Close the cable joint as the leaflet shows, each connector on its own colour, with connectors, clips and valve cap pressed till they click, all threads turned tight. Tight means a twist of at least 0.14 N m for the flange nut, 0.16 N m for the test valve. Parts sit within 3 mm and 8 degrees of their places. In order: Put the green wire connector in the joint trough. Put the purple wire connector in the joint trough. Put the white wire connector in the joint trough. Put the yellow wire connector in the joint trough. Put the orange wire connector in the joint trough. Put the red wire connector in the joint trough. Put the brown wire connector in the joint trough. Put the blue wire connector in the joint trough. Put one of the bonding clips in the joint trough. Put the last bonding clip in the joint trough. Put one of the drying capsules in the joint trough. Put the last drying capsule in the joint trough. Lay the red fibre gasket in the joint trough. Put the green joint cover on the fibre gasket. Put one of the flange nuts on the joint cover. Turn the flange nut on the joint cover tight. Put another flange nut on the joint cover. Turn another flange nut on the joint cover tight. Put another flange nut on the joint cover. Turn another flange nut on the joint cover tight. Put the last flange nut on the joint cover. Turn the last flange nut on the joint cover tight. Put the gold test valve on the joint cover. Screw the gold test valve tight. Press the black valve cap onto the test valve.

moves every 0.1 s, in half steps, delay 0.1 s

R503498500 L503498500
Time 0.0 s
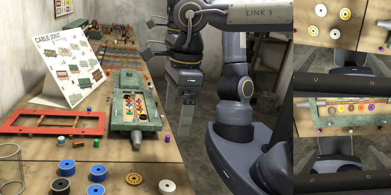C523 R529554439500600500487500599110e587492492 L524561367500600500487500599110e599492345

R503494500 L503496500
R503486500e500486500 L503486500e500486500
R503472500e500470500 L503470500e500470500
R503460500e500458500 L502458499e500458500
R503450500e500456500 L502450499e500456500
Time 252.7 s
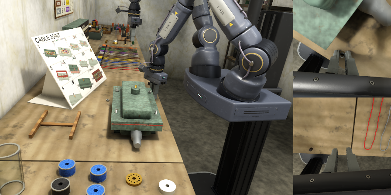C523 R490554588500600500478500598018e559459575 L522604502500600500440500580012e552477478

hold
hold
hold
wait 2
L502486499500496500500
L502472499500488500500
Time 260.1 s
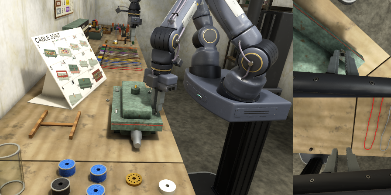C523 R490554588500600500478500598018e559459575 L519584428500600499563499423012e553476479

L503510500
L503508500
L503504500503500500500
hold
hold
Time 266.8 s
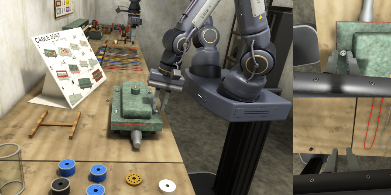C523 R490554588500600500478500598018e559459575 L520584428486599499402486487017e568460445

L502498499515388503500
L503500500517386501500
L503500500516386500500
L503500500516384500500
L503500500515384503500
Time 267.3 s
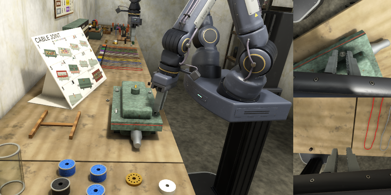C523 R490553587500600500478500598018e559459575 L520584428486599499462494408017e564462457

L503500500515392503500
L503502500511418501500
L500506500506448500500
L500510500503476500500
L500512497
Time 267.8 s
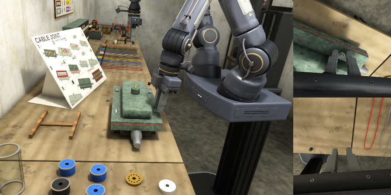C523 R490554588500600500478500598018e559459575 L520585428486599498543505410017e560467469

L499508496
L497502497500500500492
hold
hold
hold
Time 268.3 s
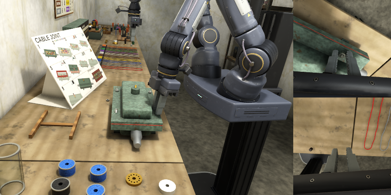C523 R490554588500600500478500598018e559459575 L519586428486599499546505411017e558468468

hold
hold
hold
hold
L502500499494548500500
L502500499487596500500
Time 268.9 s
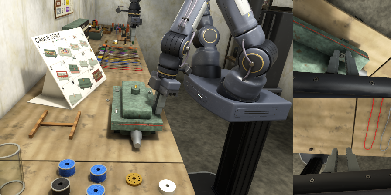C523 R490554588500600500478500598018e559459575 L519586428487599498544504410012e558468468

L502500499484618500500
L502498499483618499500
L502498499483616499500
L502498499483618499500
L502498499484618500500
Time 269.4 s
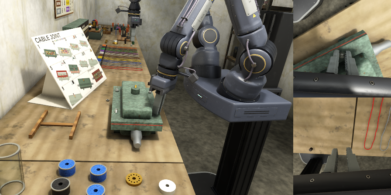C523 R490554588500600500478500598018e559459575 L519586428486599498444491418013e562464456

L502498499484618500500
L502498499484616500500
L502498499483618499500
L502498499483618499500
L503498500484618500500
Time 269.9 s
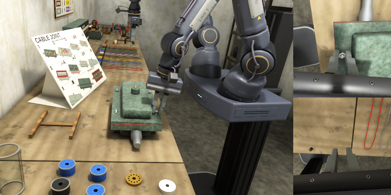C523 R490554587500600500478500598018e559459575 L519586428487599499402487513013e566462443

L503498500484616500500
L503498500484616500500
L503498500483618499500
L503498500483618499500
L503498500485616497500
